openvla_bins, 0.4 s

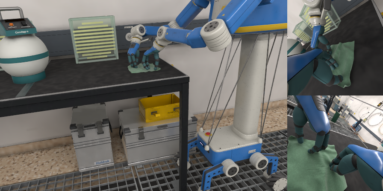R -48 -178 1328, 14 94 32, -52 34 -78, 0, tips 14 44 123, 22 50 125, 5 46 123. L 47 -162 1271, 7 90 42, 85 16 -49, 30, tips 15 -24 124, 21 -69 125, 4 -70 125. Base. Camera 1172, -6 -93 -37

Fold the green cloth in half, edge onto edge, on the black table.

128 128 128 128 128 128 0 129 130 127 128 127 127 128 128 128 129 128 127 128 128 128 80 128 128 129 128 128 128 128 128 128 128 128 128
